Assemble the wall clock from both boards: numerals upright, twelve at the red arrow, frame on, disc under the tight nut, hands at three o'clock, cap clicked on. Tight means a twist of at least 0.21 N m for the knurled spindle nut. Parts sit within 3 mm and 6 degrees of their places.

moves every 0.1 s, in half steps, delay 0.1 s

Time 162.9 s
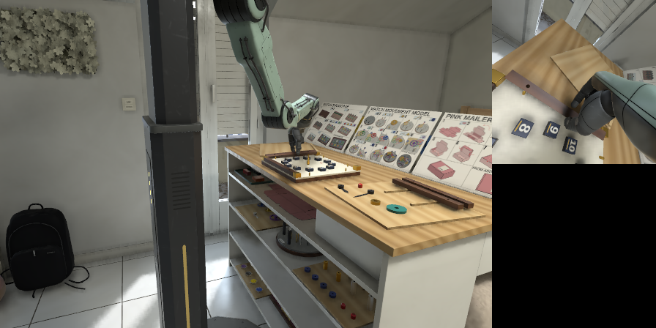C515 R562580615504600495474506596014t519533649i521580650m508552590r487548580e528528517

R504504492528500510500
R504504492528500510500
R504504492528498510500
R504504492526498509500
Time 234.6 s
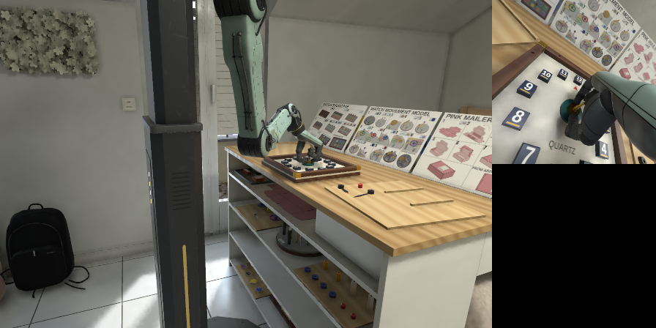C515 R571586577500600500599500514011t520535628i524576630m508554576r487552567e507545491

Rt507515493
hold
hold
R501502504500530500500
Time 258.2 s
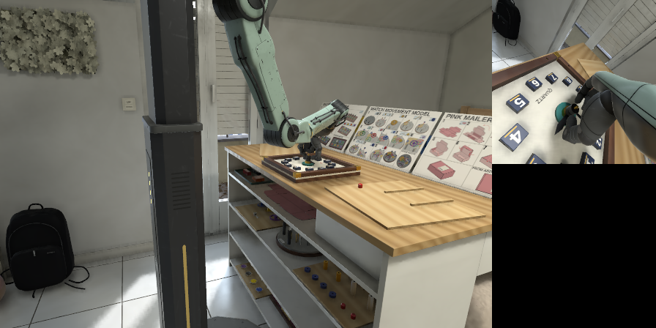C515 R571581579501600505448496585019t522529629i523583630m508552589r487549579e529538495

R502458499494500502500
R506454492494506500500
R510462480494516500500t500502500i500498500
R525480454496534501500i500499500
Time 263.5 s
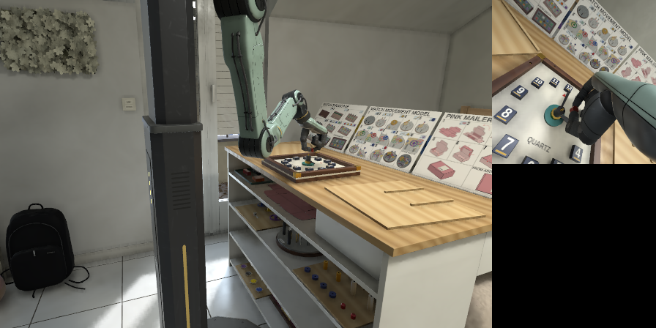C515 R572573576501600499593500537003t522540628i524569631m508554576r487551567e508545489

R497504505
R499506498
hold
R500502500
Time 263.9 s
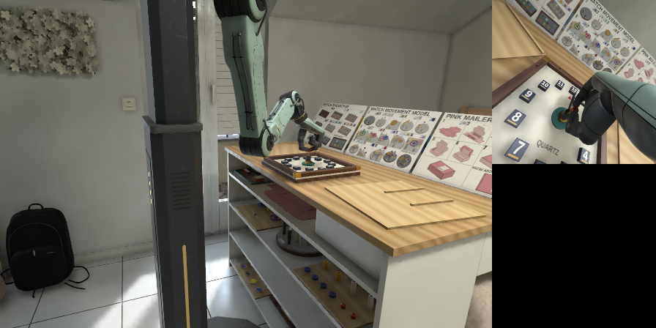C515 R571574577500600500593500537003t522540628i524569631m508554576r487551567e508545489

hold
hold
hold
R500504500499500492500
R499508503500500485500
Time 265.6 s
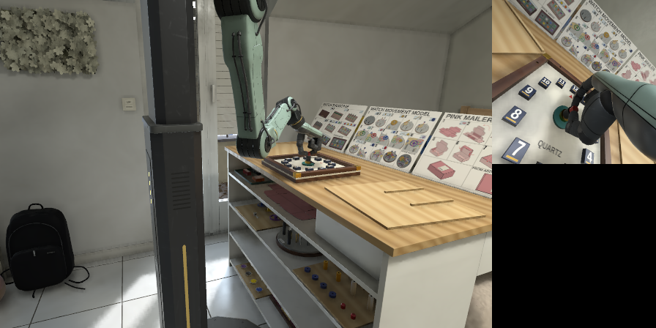C515 R571578577507600500592494537002t522540627i527569631m508554576r487552567e506546487

R501514502
R501516502
R499512503
R499506503
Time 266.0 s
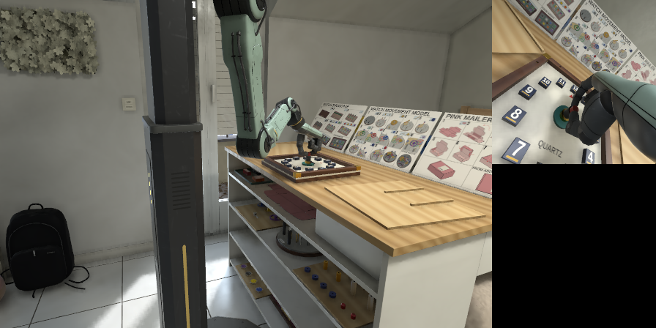C515 R571578577507600500592493537003t521540627i528569630m508554576r487552567e506546487

R499500503t505516494i500485491
R499496503
R501494502
hold
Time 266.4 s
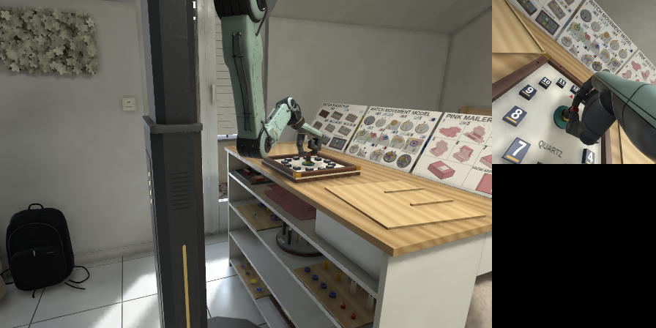C515 R571578577507600500592494538003t521540628i524569631m508554576r487552567e506546487

hold
hold
R501498502t502508497i502492496
Rt499500500i500499500
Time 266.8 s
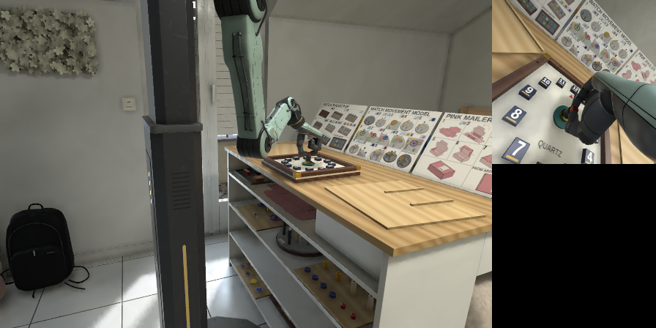C515 R571578577507600499592494538003t523540628i525569631m508554576r487552567e506546487

Rt500499500i500501500
hold
R500498500t501500499i500501499
R500492500t500499499
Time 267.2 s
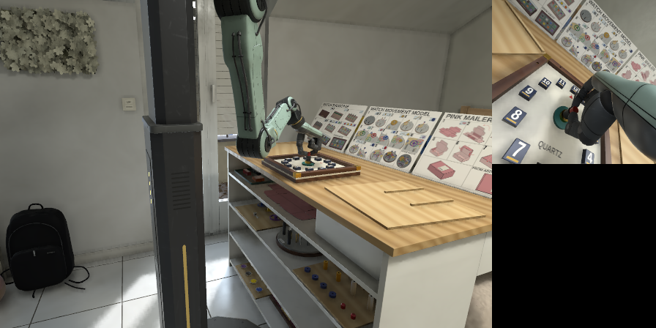C515 R571577578507600500592494538006t522538629i525570631m508554576r487552567e506546487

R500476500501500504500t500495500i499505500m500500501r500500501
R501458496501500508500t500492501i498510500m500499506r500498505
R500440481499500511500t500490501i498512500m500500507r500497508
R499428465499500509500t500492500i499510500m500500507r500497508
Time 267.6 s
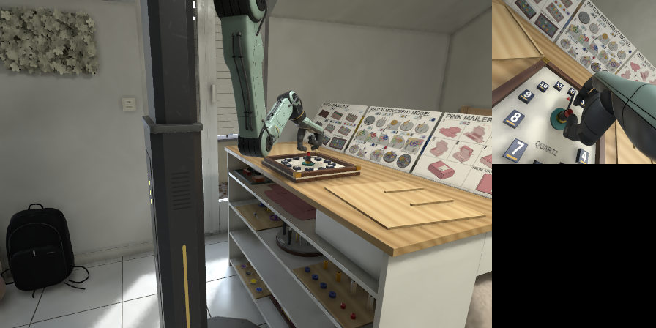C515 R571569576502600500593498537018t522529629i523580631m508554581r487550572e508545489

R495424445t500496500m500499506r500499506
R491430432t500500499m500499505r500500504
R492448442t500501500m500499504
R495466459
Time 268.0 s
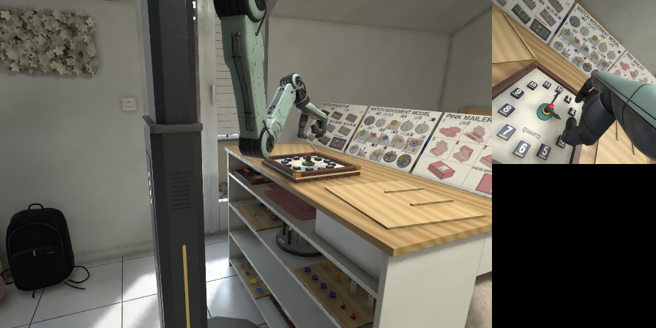C515 R570554564501600501593499538024t522526628i523585631m508553588r487549579e508546486

R498484480r500500501
hold
hold
hold
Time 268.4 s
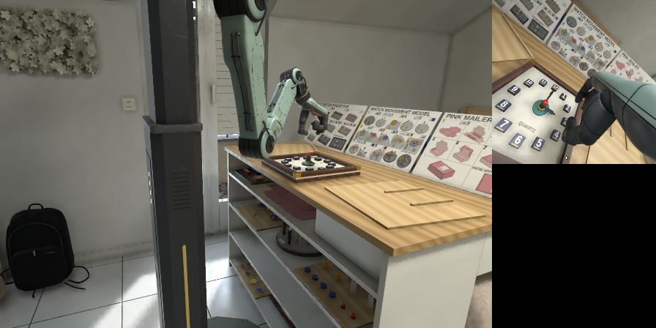C515 R569552561500600500593500538023t522527629i523586631m508552589r487549580e508546486

hold
hold
hold
hold
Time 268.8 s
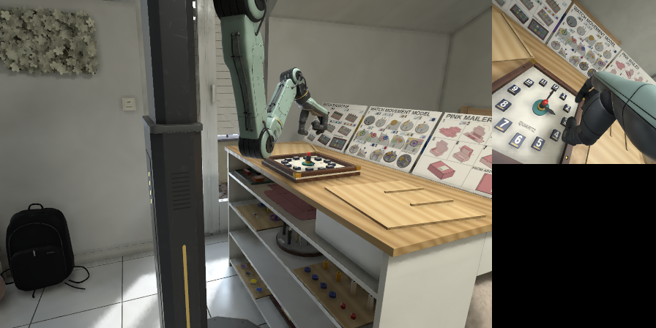C515 R569552561500600500593500538023t522527629i523586631m508552589r487549580e508546486

hold
hold
hold
hold
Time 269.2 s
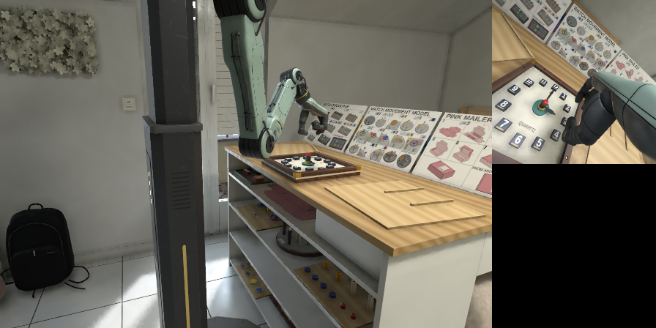C515 R569552561500600500593500538023t522527629i523586631m508552589r487549580e508546486

done
